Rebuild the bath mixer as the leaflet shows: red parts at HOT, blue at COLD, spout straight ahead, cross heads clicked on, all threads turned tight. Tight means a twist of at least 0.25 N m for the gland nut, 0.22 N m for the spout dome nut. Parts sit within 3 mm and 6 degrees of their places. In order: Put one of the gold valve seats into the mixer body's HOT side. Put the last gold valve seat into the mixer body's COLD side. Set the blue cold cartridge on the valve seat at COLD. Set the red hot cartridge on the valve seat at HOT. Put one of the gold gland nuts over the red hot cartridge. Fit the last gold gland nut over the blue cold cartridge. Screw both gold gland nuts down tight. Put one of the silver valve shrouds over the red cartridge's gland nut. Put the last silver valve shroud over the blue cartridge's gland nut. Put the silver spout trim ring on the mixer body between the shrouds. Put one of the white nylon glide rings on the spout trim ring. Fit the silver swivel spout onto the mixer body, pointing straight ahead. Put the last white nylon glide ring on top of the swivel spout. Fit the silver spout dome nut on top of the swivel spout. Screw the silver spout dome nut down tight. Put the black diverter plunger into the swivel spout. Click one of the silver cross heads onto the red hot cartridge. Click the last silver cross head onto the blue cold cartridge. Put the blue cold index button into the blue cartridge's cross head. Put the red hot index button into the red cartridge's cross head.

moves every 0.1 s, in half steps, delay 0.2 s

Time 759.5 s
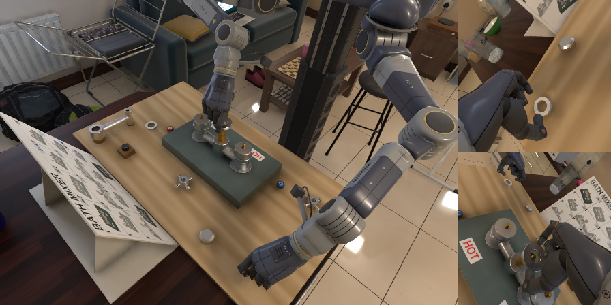C547 R507642409500600500478500402032t516515608i516579609m506544565r490542557l478541552e463575496 L535671318499600499595501530027t516482606i516424608m506456574r490460566l479461559e620605372

hold
hold
hold
Rt500503500i500497500
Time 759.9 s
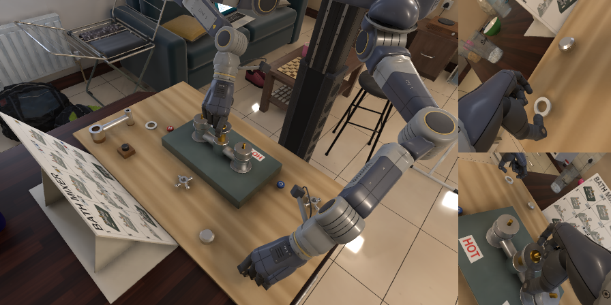C547 R507645409500600500478500402032t516515608i516579609m506544565r490542557l478541552e463576495 L535672318499600500595501530027t516482606i516424608m506456574r490460566l479461559e620605372

Rt500501500i500499500
Rt500499501i500501501
Rt500498502i500502503
Rt500497505i500503505
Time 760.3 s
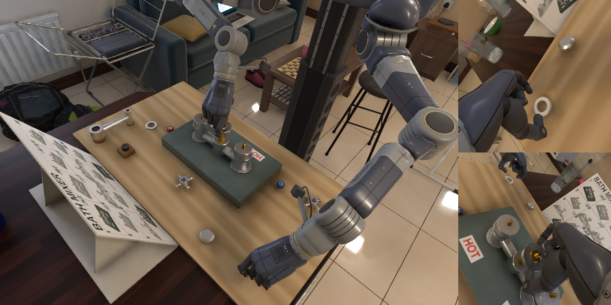C547 R507645409500600500478500402032t516515608i516579609m506544565r490542557l478541552e463576495 L535671318499600499595501530027t516482606i516424608m506456574r490460566l479461559e620605372

Rm500499503r500500502l500500502
Rt499498503m500499505r500499504l500499504
Rm500500506
R500498503m500500506l500500502 L500502503
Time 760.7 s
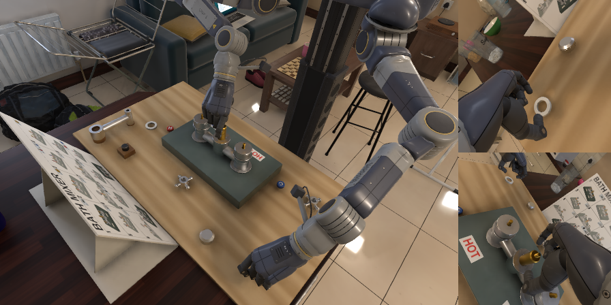C547 R507645409500600500478500402037t516512613i515583614m506544565r490542558l478541553e463576495 L535671318499600499595501530027t516482606i516424608m506456574r490460566l479461559e620605372

R500488503r500500502l500500502 L501518504499500499500
R500476503r500500502 L501534504500500497500
R500462503m500500501r500500502 L501536501
R501454501r500500502l501500501 L501526501
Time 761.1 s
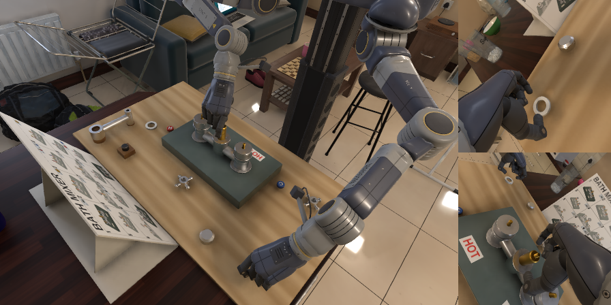C547 R507644409500600500478500402037t515511614i515583615m506543573r490541562l478540557e463576495 L535673318499600499595501530027t516482606i516424608m506456574r490460566l479461559e620606372

R501458501r500500502 L501512504
R501468504r500500502e506482500
R501484504l500499501e504488499
Rr500499501
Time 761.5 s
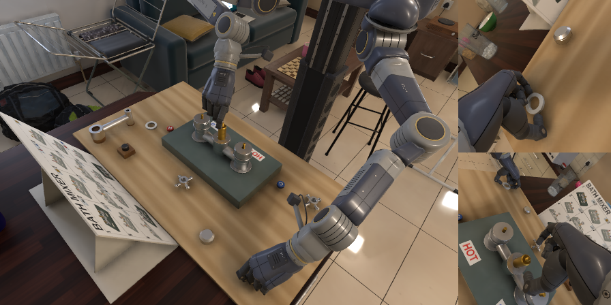C547 R507636409500600500478500402037t515511614i515583615m506543574r490541564l478540558e464572497 L535679318500600500595501530027t516482606i516425607m506456574r490460566l479461559e618609373

hold
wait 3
Rt500498502i500503503m500500504 Li500499501
R500498503t501492508i502511509m499505523
Rt500484509i505518509m498527543
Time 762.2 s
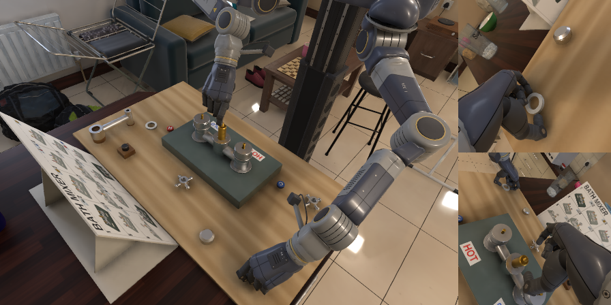C547 R507634409500600500478500402037t515511614i515583615m506543574r490540566l478539559e464570497 L535679318499600500595501530027t516482606i516424607m506456574r490460566l479461559e618609373

Rt496481506i505515506m498552544
Rt499487502i506510501m498555526
Rt502493500i504504500m503538508
Rt502497500i503502500 Lt499500501
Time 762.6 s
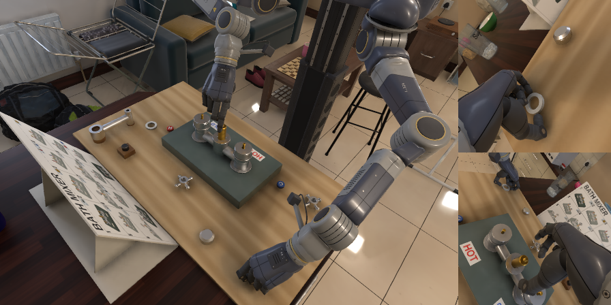C547 R507633409500600500478500402074t515495623i520601624m504568617r490540566l478539559e464570497 L535679318499600500595501530027t516482606i516424607m506456574r490460566l479461559e618609373

Ri501501500m502506500
hold
hold
Rt500509501i500496501m500496500 Lt501496500i500504501
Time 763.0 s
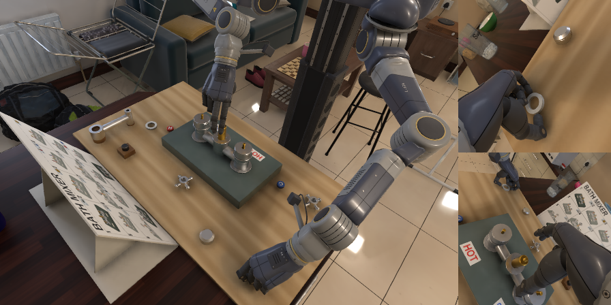C547 R507633410500600500478500402096t515488623i524606624m506606626r490540566l478539559e464570497 L535679318499600500595501531027t516482607i516424608m506456574r490460566l479461559e618609373

Rt500517502i500488501m500488500 Lt501495499i500505500
Rt500516501i500487501
Rt500512500i500489500m500489500 Lt500499500
Rt500511500i500489500m500488500 Lt500501500m500500499r500500499
Rt500514500i500489500m500488500 Lt500498499i501504499m500500497r500500497l501499498
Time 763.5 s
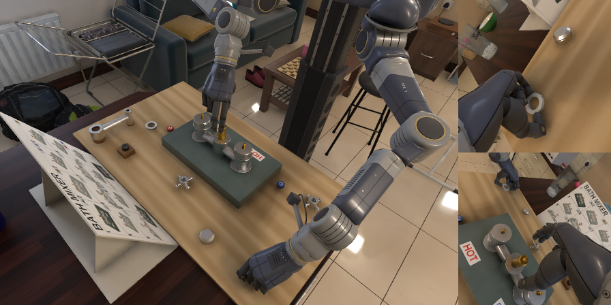C547 R507634409500600500478500402078t515502625i524594626m506596625r490540566l478539559e464570497 L534679318499600500595501530022t516479606i516427607m506456574r490460566l479461559e618609373

Rt500514500i500489500m500488500 Lt500497499
Rt500511500i500489500m500488500 L503502503t501495499i501505499m500500497r500500497l501500497
Rt500502500i500489500m500488500 Lm500500497r500500497l500500498
Rt500502500i500494500m500494500 Lm500500497r500500497l500500498
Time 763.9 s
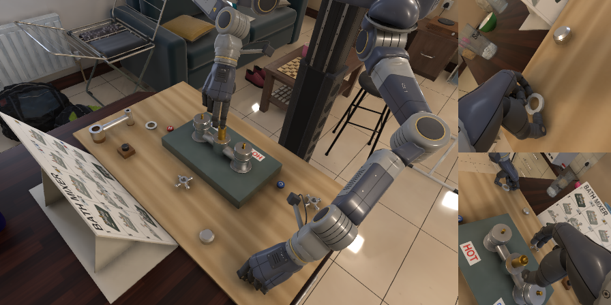C547 R507633409500600500478500402049t515517625i524581626m506582626r490540566l478539559e464570497 L535679318500600500595501530022t516479606i517428607m506456572r490460564l479460558e618609373

Rt500499500i500499500m500499500 Lm500500497r500500497l500500498
Rt500506499i500497499m500498499r500500499l501500499 Lt500496499m500500497r500500497l500499498
R497498503t500502500i500498500m500498500r500501500l501500500
R486492505501496501500t500503499i500497499m500497499 L500496503m500500497r500499497l500499498
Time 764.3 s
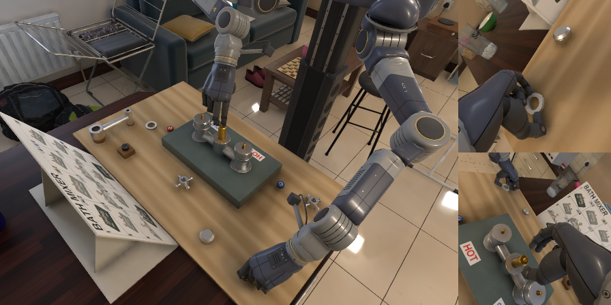C547 R507633410500600500478500402036t515521625i524572626m506572626r490540566l478539559e464570497 L535679318500600500595500530021t517478606i517428607m506456568r490460561l479460555e618609373

R470490508500492503500t500499500i500501500m500499500r500500501l500500501 L500488503
R441502518497480505500i500501500 L500476503
R414518527497466508500e479530581 L500462506m500499498r499499499l500499498
R395528533497462508500e483540585 L496440517
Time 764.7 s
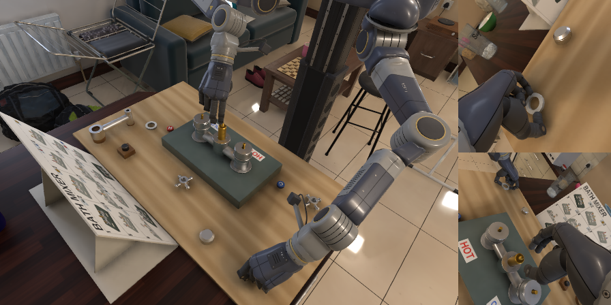C547 R504632410499600500481500402030t515525624i524569625m506570625r490541566l479539559e464570500 L535678318500600500595500530021t517478606i517428607m506456565r490459558l479459553e618609373

R388532534497462508500e487554579 L493426534
R388532534495462510500e492566569 L482430564r500498499e529446496
R388532534495462510500e497572554 L472444595e524442497
R388534534497462511500e501574537 L466454611e511442498
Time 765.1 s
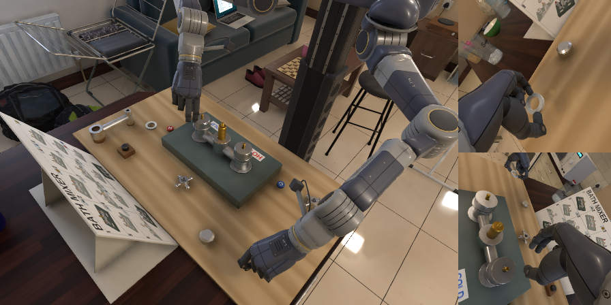C547 R482638416493600497508498400032t515524624i524571625m506570625r490540566l479539560e460578518 L534667322500600499595500530022t517478606i517428607m506455563r490459557l478458551e622602372

R388534531497462511500e503570519 L464458616e504442496
R388534531497462511500e504560502 L467460616e490444498
R388532531497464511500e504548486 L466460614e482442500
R389532532497464511500e502536469 L466460614501500501500e472446501
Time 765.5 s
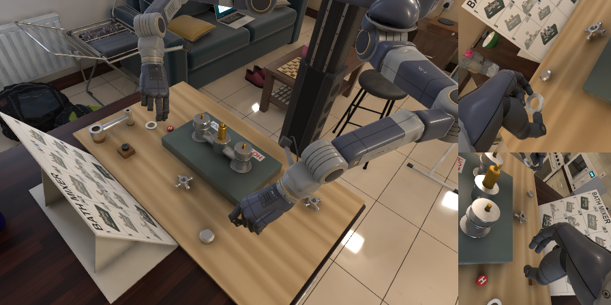C547 R457645423488599492535496406032t515524624i524571625m506570625r490540566l479539560e460594528 L527656344500600499595500530022t517478606i517428607m506455563r490457556l478458551e626588371

R391532531497462511500e500524452 L466460614e463452501
R401530527498464510500e499510436 L470462607e459460502
R414528524498468510500e500502425 L470464602e456468502
R438524518497476508500 L469464603e452494497
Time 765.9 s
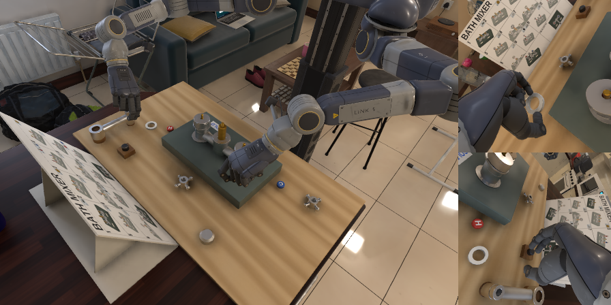C547 R432653430484598485560497420032t515524624i524571625m506570625r490540566l479539560e461602522 L519647369499600499595501530022t517478606i517428607m506455563r490457556l478458551e621576372

R465526512500486506500 L469460609e439504498
R485518508 L470462607e435492502
L472466600e426482510
R501500501 L479484578e441484510
